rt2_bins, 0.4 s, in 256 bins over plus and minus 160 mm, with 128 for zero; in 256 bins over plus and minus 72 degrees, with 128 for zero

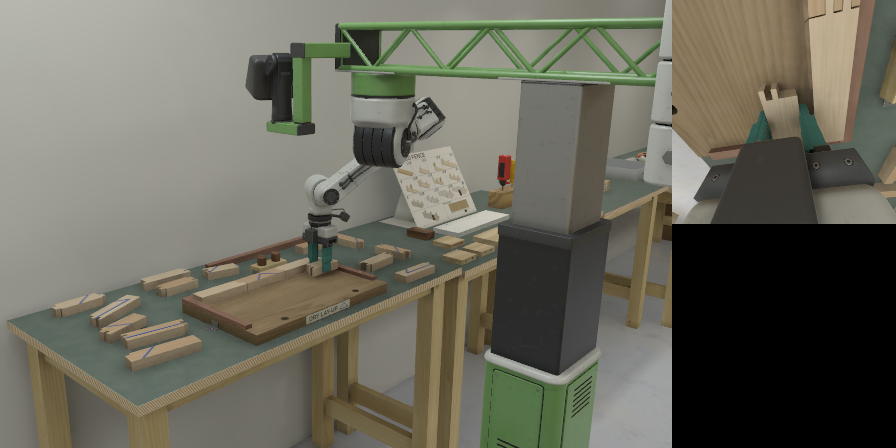R 678 -157 53, 0 0 -100, 100 1 0, 41. Base. Camera -621 1156 677, 66 -70 -26, -73 -69 1

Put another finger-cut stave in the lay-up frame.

0 128 128 123 128 128 128 103 128 128 128
